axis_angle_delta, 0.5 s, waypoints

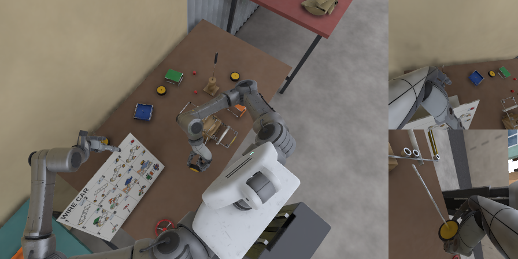R 270 -51 107, -5 61 -79, -92 -34 -20, 34, tips 13 15 134, 16 81 135, 7 49 67, -11 47 60. L 557 158 297, -30 -64 -70, -86 -14 49, 73, tips 9 10 133, 16 -112 134, 7 -47 80, -11 -43 71. Base. Camera 109 153 1204, 25 -28 -93, -72 -70 1

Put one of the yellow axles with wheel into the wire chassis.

right position: -1.7 0.5 -4.5; rotation: -0.04 0.69 -0.72 18.9; gripper: 1.9; thumb: 0.0 3.2 -0.7; index: 0.4 -3.1 -0.9; middle: 0.0 0.0 0.0; ring: 0.0 -0.1 0.0
left position: 0.0 0.0 0.0; rotation: 1.00 0.00 -0.03 0.1; gripper: 7.3; thumb: 0.0 0.0 0.0; index: 0.0 0.0 0.0; middle: 0.0 0.0 0.0; ring: 0.0 0.0 0.0
